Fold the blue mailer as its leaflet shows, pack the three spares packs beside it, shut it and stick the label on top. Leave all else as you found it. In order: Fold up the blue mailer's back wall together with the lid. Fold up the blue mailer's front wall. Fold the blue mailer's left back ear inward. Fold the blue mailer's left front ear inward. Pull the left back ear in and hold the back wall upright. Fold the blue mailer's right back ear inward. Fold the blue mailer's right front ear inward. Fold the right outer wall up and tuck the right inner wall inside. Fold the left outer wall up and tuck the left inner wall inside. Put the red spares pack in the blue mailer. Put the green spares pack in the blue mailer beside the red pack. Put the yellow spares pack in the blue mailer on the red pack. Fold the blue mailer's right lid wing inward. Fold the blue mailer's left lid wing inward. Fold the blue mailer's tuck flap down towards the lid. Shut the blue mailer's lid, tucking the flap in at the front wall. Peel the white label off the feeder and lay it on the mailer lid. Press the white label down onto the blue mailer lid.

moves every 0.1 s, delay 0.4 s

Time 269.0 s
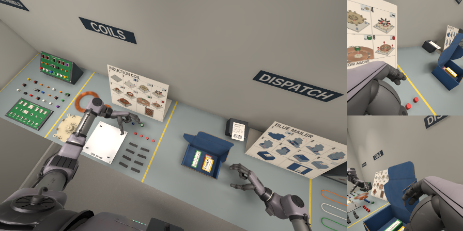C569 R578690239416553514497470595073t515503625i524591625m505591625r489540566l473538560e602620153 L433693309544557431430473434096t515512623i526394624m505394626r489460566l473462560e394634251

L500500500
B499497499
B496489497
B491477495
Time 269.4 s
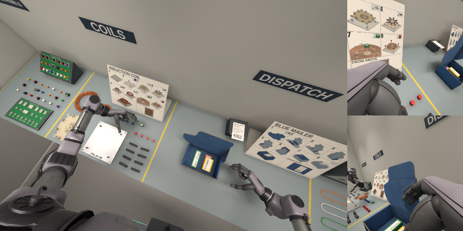C569 R578690239416553513497471595073t515503625i524591625m505591625r489540566l473538560e602620154 L432693309544557431430473434096t515512623i526394624m505394626r489460566l473462560e394634251

L502501498499500500500 B486465492
L502501498 B482454489
B480447487
B478442486
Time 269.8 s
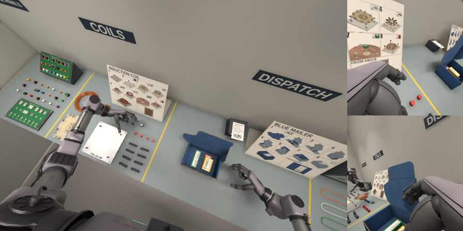C569 R581690241416553514497470595073t515503625i524591625m505591625r489540566l473538560e605620153 L435693311544557430430473434096t515512623i526394624m505394626r489460566l473462560e399634252

B477441486
B476441486
B478444486
B481451488
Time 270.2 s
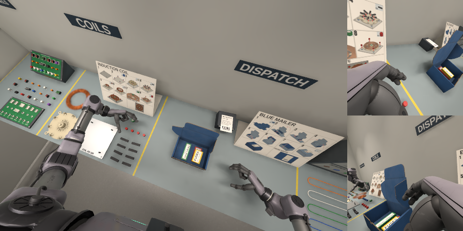C569 R581690233416553515499471596073t515503625i524591625m505591625r489540566l473538560e606621144 L437694306543556429429472435096t515512623i526394624m505394626r489460566l473462560e401635247

B484460490
B488469493
B493481495
B497493498
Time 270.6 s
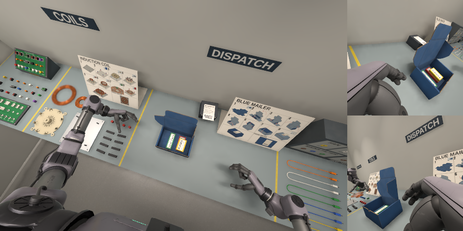C569 R580690233416553515498471596073t515503625i524591625m505591625r489540566l473538560e604621145 L435694305543556429429472435096t515512623i526394624m505394626r489460567l473462560e399635246

L498499502
hold
hold
hold
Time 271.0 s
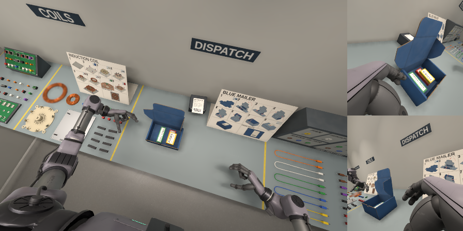C569 R580689241416553514497471596073t515503625i524591625m505591625r489540566l473538560e602620155 L434693312544556430430472434096t515512623i526394624m505394626r489460566l473462560e396634254

hold
R498501502501499499500
R487504510505496497500 L500500502
R475508519509492494500 L500500505
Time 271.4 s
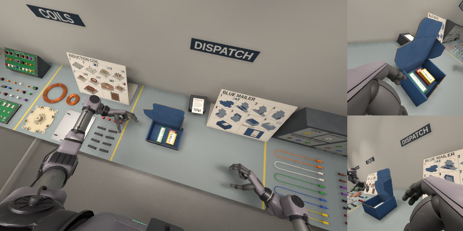C569 R578689242416553514497471596073t515503625i524591625m505591625r489540566l473538560e602620156 L433693312544556430430472434096t515512623i526394624m505394626r489460566l473462560e395634254

R468510525512489492500 L499499507
R470510525512489491500 L499500506
R470510524512489491500 L500500506
R469510524512489492500 L500500506
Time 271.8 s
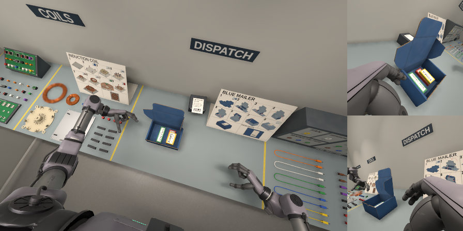C569 R575691245417555513492466594073t515503625i524591625m505591625r489540566l473538560e597626158 L433693313544556430430472434096t515512623i526394624m505394626r489460566l473462560e396634255

R469510524512490492500 L499500506
R470510524512490492500 L499500506
R470510524512489491500 L499500506
R469510524512489491500 L500500506
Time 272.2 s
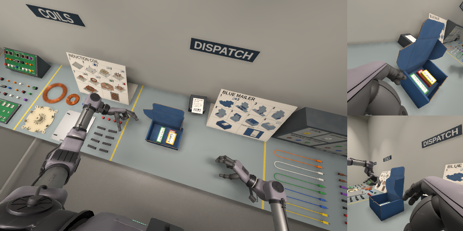C569 R560696256423563510470451582073t515503625i524591625m505591625r489540566l473538560e584639167 L432693316544556430430472434096t515512623i526394624m505394626r489460566l473462560e397634258

R469510524512489492500 L500500506500499500500
R469510523512489492500 L500500505
R469510524512489491500 L500500506
R469510524512489491500 L500500506
